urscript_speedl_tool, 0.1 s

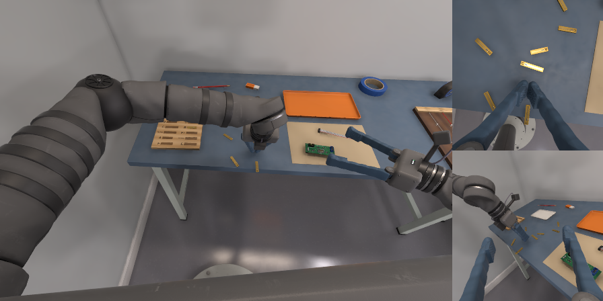R 300 430 326, -75 18 63, 65 14 74, 124. L 100 581 432, 2 95 32, 100 0 -7, 0. Camera 617, 0 81 59, 100 0 0

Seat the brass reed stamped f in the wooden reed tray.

speedl(in_tool([0.000, 0.000, 0.000, 0.00, 0.00, 0.00]), a=5) # right
rq_move(0) # right
speedl(in_tool([-0.117, 0.016, -0.043, 0.01, -0.42, 0.00]), a=5) # left
rq_move(214) # left
